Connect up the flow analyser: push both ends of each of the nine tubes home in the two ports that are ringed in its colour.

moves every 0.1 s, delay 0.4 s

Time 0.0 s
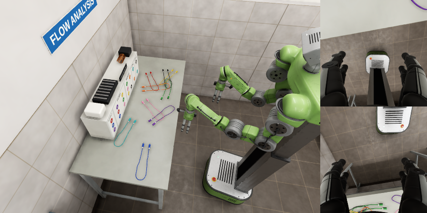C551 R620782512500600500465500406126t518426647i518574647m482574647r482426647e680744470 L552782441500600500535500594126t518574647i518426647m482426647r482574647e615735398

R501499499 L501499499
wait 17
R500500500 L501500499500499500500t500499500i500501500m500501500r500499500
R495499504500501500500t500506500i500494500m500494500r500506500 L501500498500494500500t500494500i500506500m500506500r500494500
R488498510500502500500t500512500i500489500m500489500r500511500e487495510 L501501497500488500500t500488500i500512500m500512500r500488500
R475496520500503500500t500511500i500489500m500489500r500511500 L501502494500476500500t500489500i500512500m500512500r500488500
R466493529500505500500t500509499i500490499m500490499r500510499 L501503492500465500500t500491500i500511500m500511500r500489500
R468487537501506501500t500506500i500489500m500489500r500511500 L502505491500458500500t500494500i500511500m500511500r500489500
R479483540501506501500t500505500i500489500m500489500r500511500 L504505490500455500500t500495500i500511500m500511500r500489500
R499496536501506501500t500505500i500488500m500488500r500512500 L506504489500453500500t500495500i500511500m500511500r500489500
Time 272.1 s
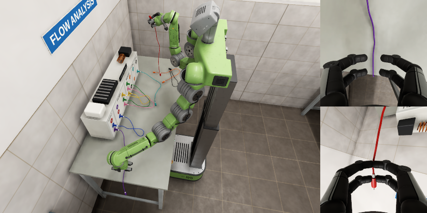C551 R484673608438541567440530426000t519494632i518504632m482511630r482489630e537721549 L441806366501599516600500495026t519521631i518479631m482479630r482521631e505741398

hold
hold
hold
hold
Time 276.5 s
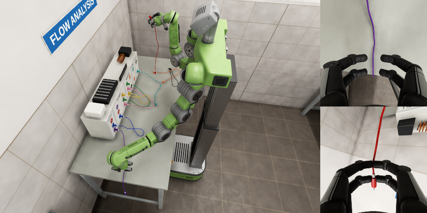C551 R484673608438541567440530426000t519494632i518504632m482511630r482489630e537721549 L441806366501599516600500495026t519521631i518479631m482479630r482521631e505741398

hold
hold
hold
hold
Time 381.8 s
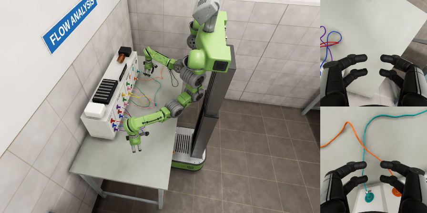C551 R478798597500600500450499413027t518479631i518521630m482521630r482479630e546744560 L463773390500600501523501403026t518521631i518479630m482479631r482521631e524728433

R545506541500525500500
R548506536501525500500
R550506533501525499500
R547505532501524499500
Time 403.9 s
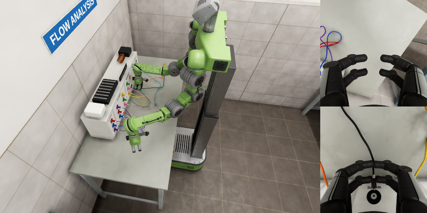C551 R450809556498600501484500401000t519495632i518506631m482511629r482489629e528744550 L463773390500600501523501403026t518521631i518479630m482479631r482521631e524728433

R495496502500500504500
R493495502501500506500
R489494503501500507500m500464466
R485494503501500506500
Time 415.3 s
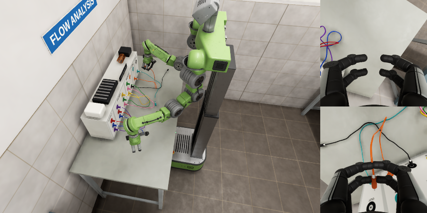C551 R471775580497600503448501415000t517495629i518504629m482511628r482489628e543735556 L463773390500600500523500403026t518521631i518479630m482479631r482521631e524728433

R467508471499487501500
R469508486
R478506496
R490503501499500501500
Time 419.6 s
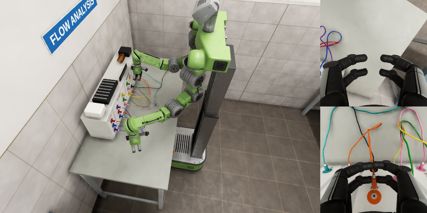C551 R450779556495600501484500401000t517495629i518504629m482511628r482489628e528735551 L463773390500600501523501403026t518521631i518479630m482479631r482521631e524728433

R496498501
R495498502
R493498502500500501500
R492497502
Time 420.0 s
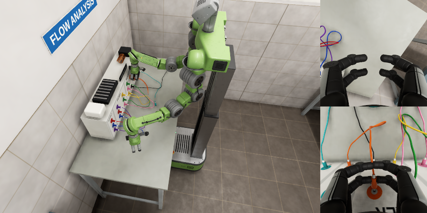C551 R446779556495600501483500401000t517495629i518504629m482511628r482489628e524734551 L463773390500600501523500403026t518521631i518479630m482479631r482521631e524728433

R494497502
hold
hold
hold
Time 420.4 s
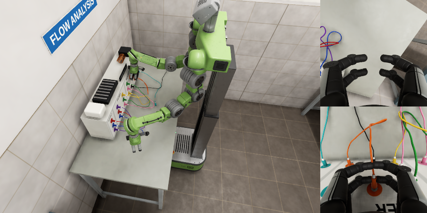C551 R444779557495600501483500401000t517495629i518504629m482511628r482489628e522733551 L463773390500600501523501403026t518521631i518479630m482479631r482521631e524728433

R496498501
hold
R493497502
R488497503
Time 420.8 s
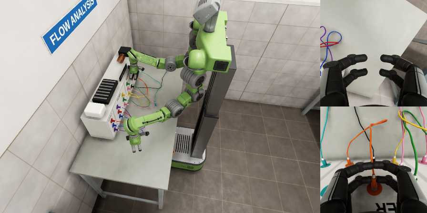C551 R444778557495600501483500401000t517495629i518504629m482511628r482489628e522733551 L464773390500600501523501403026t518521631i518479630m482479631r482521631e524728433

R484496504
R485496503
R484496504
hold
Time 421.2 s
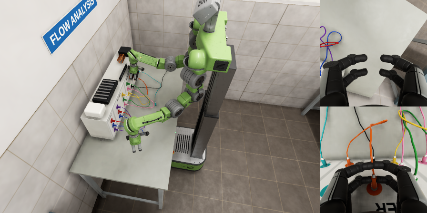C551 R443778557495600501483500402000t517495629i518504629m482511628r482489628e521732551 L464773390500600501523501403026t518521631i518479630m482479631r482521631e524728433

hold
R485497504501499501500
hold
hold
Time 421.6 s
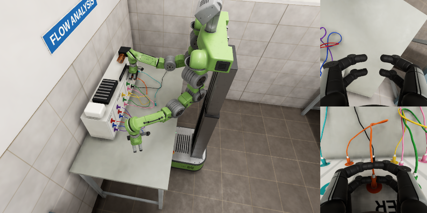C551 R443778557495600500483499402000t517495629i518504629m482511628r482489628e519732552 L465772389499600501523501403026t518521631i518479630m482479631r482521631e524728433

hold
R493497502
R499498501
R503499500500500499500
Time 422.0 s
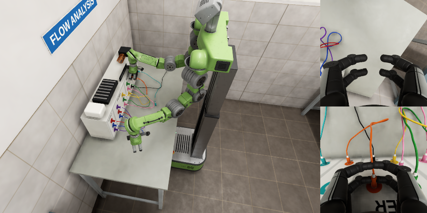C551 R443778557494600501483499401000t517495629i518504629m482511628r482489628e520732551 L465772389499600501523501403026t518521631i518479630m482479631r482521631e524728433

R505500500
R505500500
R505500500
R505500500500500499500
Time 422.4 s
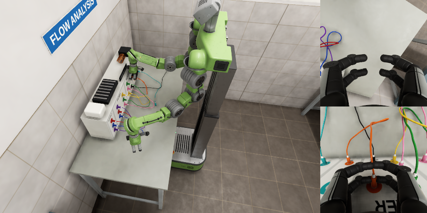C551 R443778557494600501483500401000t517495629i518504629m482511628r482489628e522733551 L463773390500600501523500403026t518521631i518479630m482479631r482521631e524728433

hold
hold
R504500500t502523478m500465468
R503500500t501516485i500474476m500473479r500527479
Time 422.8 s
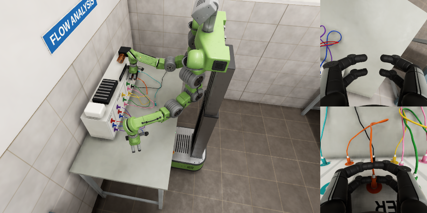C551 R443778557494600501483500401000t517495629i518504629m482511628r482489628e522733551 L463773390500600501523500403026t518521631i518479630m482479631r482521631e524728433

Rt501499496i500496494m500492495r500508495
R505499500t499486501i500515501m500508502r500492502
R509495499t500485502i500520502m500510502r500489502
R517491498t500485503i500520503m500511502r500488502
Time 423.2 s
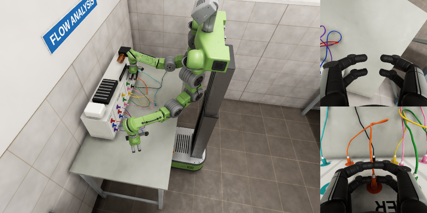C551 R443778557495600501483500401000t519494629i518503629m482511628r482489628e522733551 L463773389500600501523500403026t518521631i518479630m482479631r482521631e524728433

R531486497500501500500t500494501i500510501m500506501r500493501
R544487498500503499500t500499500i500502500m500502500r500499500
R546496512499513497500t500502500i500498500m500499500e534500502
R540507529498523495500
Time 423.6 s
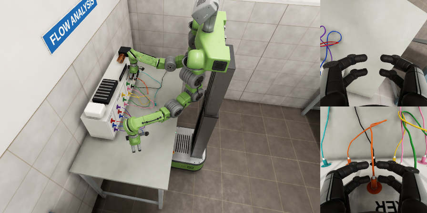C551 R446776556495600501483500401025t518479630i518520630m482520630r482480630e524733551 L463773390500600501523501403026t518521631i518479630m482479631r482521631e524728433

R530514544498528495500
R521516552499529497500
R518515555500529499500
R519514555501529499500
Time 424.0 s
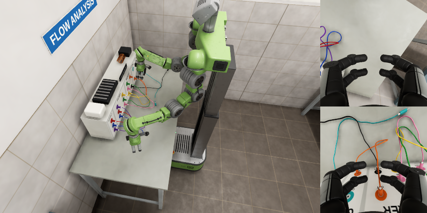C551 R463774561498600500466499406027t518478631i518522630m482521630r482479630e538734552 L464773389500600501523501403026t518521631i518479630m482479631r482521631e524728433

R523514553501529500500
R525514552501529500500
R528514551501529500500
R530515549501528500500
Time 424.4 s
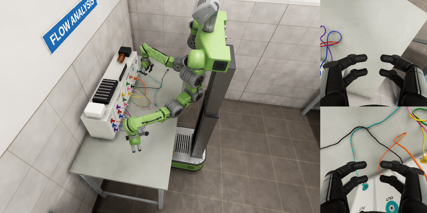C551 R471781583500600499431500428027t518479631i518521630m482521631r482479630e541738557 L463773390500600501523500403026t518521631i518479630m482479631r482521631e524728433

R532516547501528500500
R535518545501528499500
R538518541501529499500
R542519538501529500500
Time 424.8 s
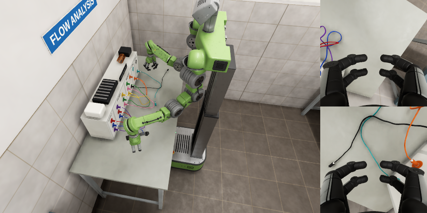C551 R482787604500600500408500462027t518479631i518521630m482521631r482479630e544742562 L463773390500600501523501403026t518521631i518479630m482479631r482521631e524728433

R546518534501528500500
R547518530501528500500
R546518525500527500500
R541516522500524500500
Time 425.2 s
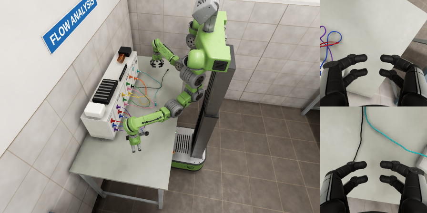C551 R497795622500600500400500503027t518479631i518521630m482521631r482479630e549746566 L463773390500600501523501403026t518521631i518479630m482479631r482521631e524728433

R530511519501515499500
R518507515
R507503508
R502500503
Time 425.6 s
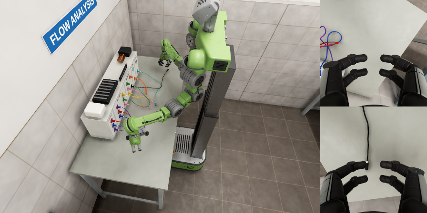C551 R516802633499600499408500540027t518479631i518521630m482521631r482479630e554749567 L463773390500600501523501403026t518521631i518479630m482479631r482521631e524728433

R501499500
hold
R501501498
R499507495
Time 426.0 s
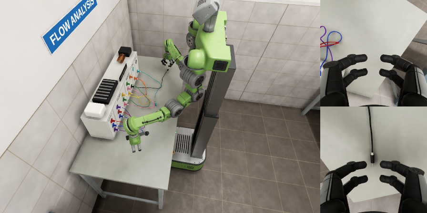C551 R520804637500600500410500544027t518479631i518521630m482521631r482479630e555749569 L463773390500600500523500403026t518521631i518479630m482479631r482521631e524728433

R497515490
R495528485500501500500
R494536483
R496534487
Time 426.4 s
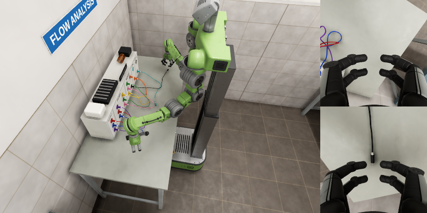C551 R520805636500600500410500544027t518479631i518521630m482521631r482479630e555750568 L463773390500600500523500403026t518521631i518479630m482479631r482521631e524728433

R499525493500500501500
R501513498
hold
hold
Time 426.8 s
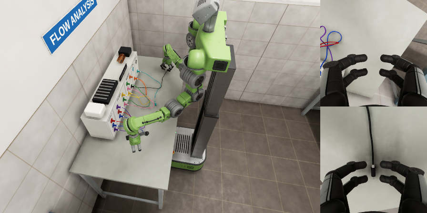C551 R518818630501600500411501545027t518479631i518521630m482521631r482479630e556753564 L463773390500600500523500403026t518521631i518479630m482479631r482521631e524728433

hold
hold
R500500500
Rt500504500i500495500m500495500r500505500
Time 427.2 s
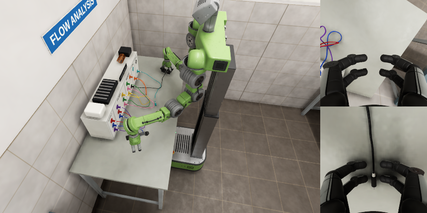C551 R518822630500600500411500545027t518479631i518521630m482521631r482479630e556754564 L463773390500600500523500403026t518521631i518479630m482479631r482521631e524728433

hold
Rt500504500i500495500m500495500r500505500
Rt500503500i500495500m500495500r500505500
Rt500503500i500495500m500495500r500505500
Rt500503500i500495500m500495500r500505500
Rt500504500i500495500m500498500r500502500
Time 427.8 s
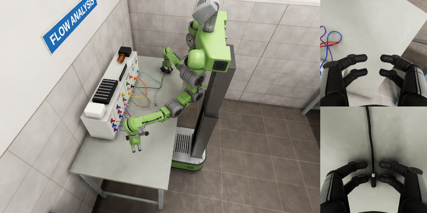C551 R518822630500600500411500545019t518482631i518517630m482517631r482483630e556754564 L463773390500600500523500403026t518521631i518479630m482479631r482521631e524728433

Rt500504500i500495500m500500499r500499500
Rt500504500i500495500
Rt500504500i500495500
Rt500504500i500495500
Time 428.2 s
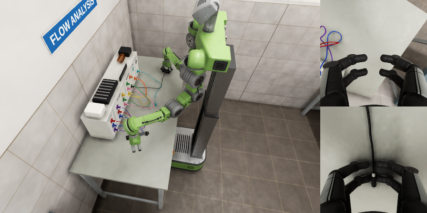C551 R518822630500600500411500545009t518486631i518511631m482513631r482487631e556754564 L463773390500600500523500403026t518521631i518479630m482479631r482521631e524728433

Rt500504500i500495500r500501500
Rt500505499i500494499
Rt500505496i500491495m500493497r500508496
Rt500516487i500476480m500477484r500524483
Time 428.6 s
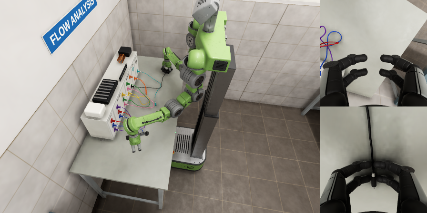C551 R518822630500600500411500545001t518490631i518507631m482514630r482485631e556754564 L463773390500600500523500403026t518521631i518479630m482479631r482521631e524728433

Rt500525477i500466463m500466470r500535468
Rt500527474i500464458m500465466r500536464
R501499500t500525477i500466461r500536466
Ri500466463m500465468
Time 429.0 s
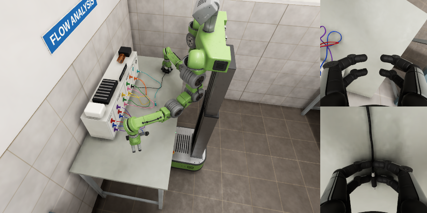C551 R518821630500600500411500545000t518491632i518505632m482512630r482487630e556754564 L463773390500600501523500403026t518521631i518479630m482479631r482521631e524728433

Rt499524477i500465462m500464467r500536467
Rt499525477i500463461m500463466
Rm500463467
Rr500537466
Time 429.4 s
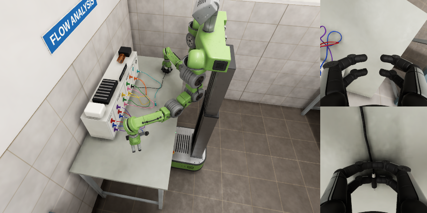C551 R518822630500600500411500545000t519495628i518504629m482511628r482489628e556754564 L463773390500600500523500403026t518521631i518479630m482479631r482521631e524728433

R501500501t499526476i500463460m500463466
Ri500463459
Rm500463465r500537465
Rt501527475
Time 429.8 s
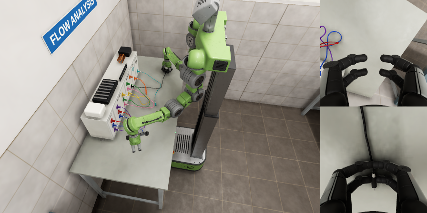C551 R518822630500600500411500545000t519494630i518504630m482511629r482489629e556754564 L463773390500600500523500403026t518521631i518479630m482479631r482521631e524728433

hold
Ri500463458
R500498500
R500493499
R498485499500499500500
R494472498500494500500
R489461498500487500500
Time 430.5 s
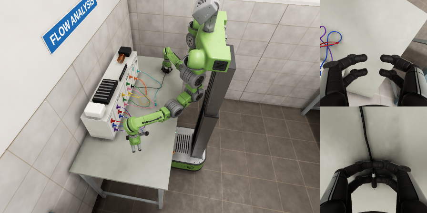C551 R518822630500600500411500545000t518494631i518504631m482511629r482489629e556754564 L463773390500600500523500403026t518521631i518479630m482479631r482521631e524728433

R483457498501476500500e492486506
R478458498501467500500
R476461494500462499500
R475462490500462499500
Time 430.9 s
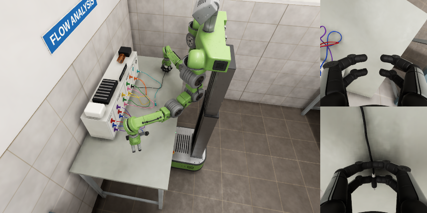C551 R516813630500600500408500540000t518494631i518504631m482511629r482489629e556752564 L463773390500600500523500403026t518521631i518479630m482479631r482521631e524728433

R474465485501462500500
R474467481501461501500t500527474
R473472477500461501500
R471475476500461501500
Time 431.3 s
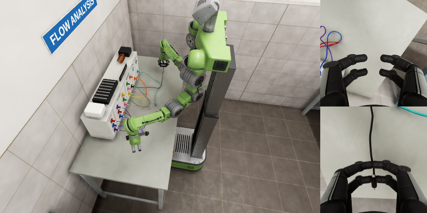C551 R506796628500600502400500494000t518494631i518504631m482511629r482489629e551745566 L463773390500600500523500403026t518521631i518479630m482479631r482521631e524728433

R468480478500461500500
R463484481500461501500
R459488485500462501500
R457492488500463501500
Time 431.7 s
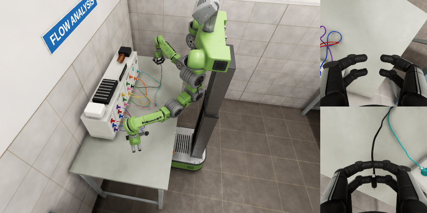C551 R495784620498600503418500442000t518494631i518504631m482511629r482489629e548740565 L463773390500600500523500403026t518521631i518479630m482479631r482521631e524728433

R457496491500471501500
R458501494500481502500
R467503498500491502500
R479504500
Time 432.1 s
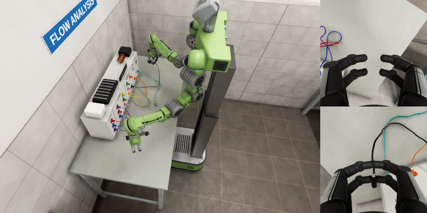C551 R476777611497600502467500406000t518494631i518504631m482511629r482489629e539735567 L463773390500600500523500403026t518521631i518479630m482479631r482521631e524728433

R492502501500500501500
R499500500
hold
hold
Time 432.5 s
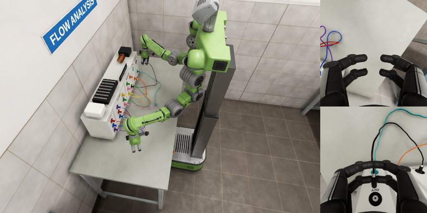C551 R463778610496600501485500401000t518494631i518504631m482511629r482489629e529732570 L463773390500600500523500403026t518521631i518479630m482479631r482521631e524728433

hold
hold
R495499501500502499500
R490498502500503497500
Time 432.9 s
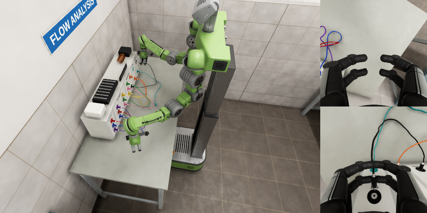C551 R461778610495600501485500401000t518494631i518504631m482511629r482489629e529732570 L463773390500600500523500403026t518521631i518479630m482479631r482521631e524728433

R489498502
R490499502
R493500501
R496499501
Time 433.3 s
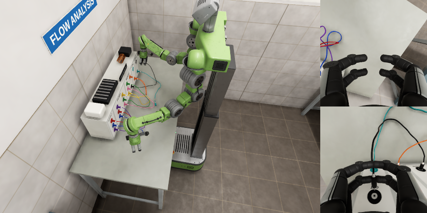C551 R460778610496600501483500401000t518494631i518504631m482511629r482489629e526731571 L463773390500600500523500403026t518521631i518479630m482479631r482521631e524728433

R497498501500500501500
R496498501500500502500
R494497501500500502500
R492496502500500503500
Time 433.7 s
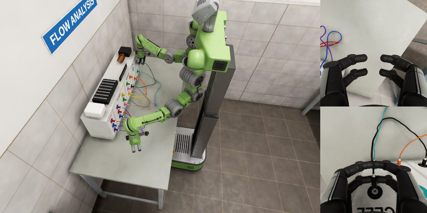C551 R456778611498600501482500402000t518494631i518504631m482511629r482489629e523729573 L463773390500600500523500403026t518521631i518479630m482479631r482521631e524728433

R488496502
R486496503501500502500
R485495503
R486497503
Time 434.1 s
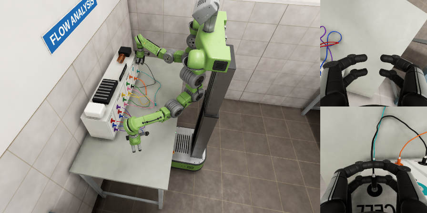C551 R454778611496600501482500402000t518494631i518504631m482511629r482489629e522729573 L463773390500600501523501403026t518521631i518479630m482479631r482521631e524728433

R487496503
hold
hold
R493497502
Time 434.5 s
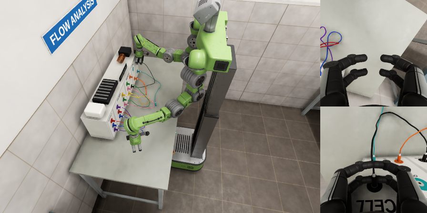C551 R452778611495600501482500402000t518494631i518504631m482511629r482490629e520729574 L464772390500600501523501403026t518521631i518479630m482479631r482521631e524728433

R499498501
R503499501500500499500e504496499
R505499500
hold
